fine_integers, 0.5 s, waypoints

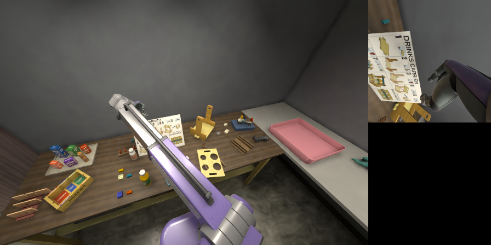R 772 190 350, -13 -72 -68, 95 10 -29, 18, tips 15 22 122, 15 73 123, 6 37 87, -9 31 79, -18 32 70. Base. Camera 36 148 897, 70 -23 -67, -31 -95 0
77179,18999,35009,16030,20146,-9859,1819,1487,2170,12173,1497,7308,12276,619,3670,8657,-867,3114,7859,-1834,3200,7036,0,0,0

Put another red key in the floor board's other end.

77227,18944,35052,16014,20191,-9839,1838,1543,2049,12175,1518,7328,12280,613,3619,8628,-881,3104,7764,-1769,3241,7028,-456,10620,0
